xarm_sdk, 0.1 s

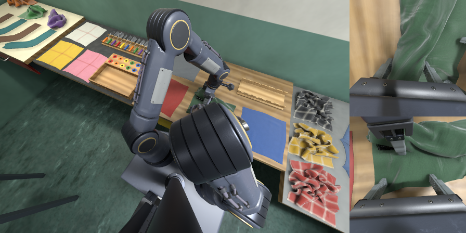R 358 41 836, 46 3 -89, 6 -100 0, 105. L 474 57 836, 0 0 -100, -100 -6 0, 74. Base. Head 30 66. Camera 23 30 1463, 35 20 -91, 50 -87 0
right.set_servo_cartesian([358.1, 41.2, 836.2, 180.0, -27.3, 3.4])
right.set_gripper_position(810)
left.set_servo_cartesian([474.0, 56.8, 835.9, 179.9, 0.0, -86.8])
left.set_gripper_position(574)
base.move(0.0, 0.0, 0.0)
head.move(29.7, 66.1)

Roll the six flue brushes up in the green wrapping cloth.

right.set_servo_cartesian([357.2, 40.7, 832.6, 179.8, -26.9, 3.5])
left.set_servo_cartesian([477.1, 57.3, 835.2, 180.1, 0.1, -86.8])
left.set_gripper_position(562)
